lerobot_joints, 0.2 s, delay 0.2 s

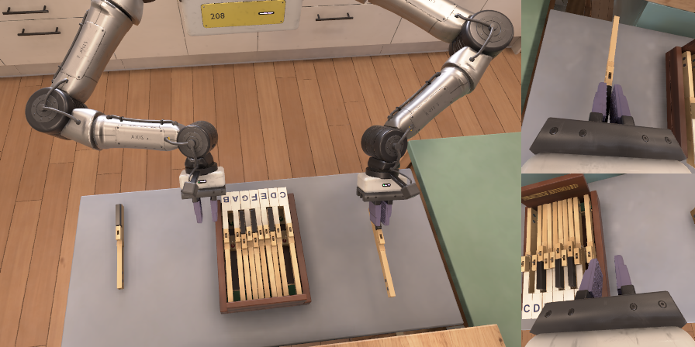R joints 62 38 -77 117 23 -83 -104, 556 -132 98, 73 0 -69, 0 -100 0, 23. L joints 83 53 -101 109 33 -55 -103, 609 257 100, 74 -4 -68, -5 -100 0, 10. Torso joints 281. Camera 867 -72 871, -46 8 -88, 12 99 3
{"right_j1.pos": 62.0, "right_j2.pos": 37.8, "right_j3.pos": -76.9, "right_j4.pos": 116.8, "right_j5.pos": 23.3, "right_j6.pos": -83.2, "right_j7.pos": -104.0, "right_grip.pos": 24, "left_j1.pos": 83.0, "left_j2.pos": 52.6, "left_j3.pos": -101.2, "left_j4.pos": 109.0, "left_j5.pos": 32.6, "left_j6.pos": -54.8, "left_j7.pos": -103.4, "left_grip.pos": 10, "t1.pos": 281.3}

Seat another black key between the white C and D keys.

{"right_j1.pos": 59.2, "right_j2.pos": 54.8, "right_j3.pos": -75.6, "right_j4.pos": 124.0, "right_j5.pos": 25.2, "right_j6.pos": -72.7, "right_j7.pos": -107.3, "right_grip.pos": 24, "left_j1.pos": 82.2, "left_j2.pos": 42.2, "left_j3.pos": -99.0, "left_j4.pos": 113.5, "left_j5.pos": 30.6, "left_j6.pos": -68.8, "left_j7.pos": -94.9, "left_grip.pos": 0, "t1.pos": 281.4}
